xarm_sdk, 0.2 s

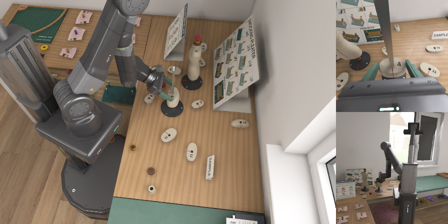R 311 322 132, 71 27 -65, 36 -93 0, 76. Base. Camera 634 -337 1096, -25 48 -84, 88 47 1
arm.set_servo_cartesian([310.7, 321.9, 131.8, 179.6, -49.4, 21.2])
arm.set_gripper_position(585)
base.move(0.0, 0.0, 0.0)

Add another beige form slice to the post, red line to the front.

arm.set_servo_cartesian([311.0, 323.0, 131.2, 179.6, -49.2, 21.3])
arm.set_gripper_position(728)
base.move(0.0, -0.1, 0.0)
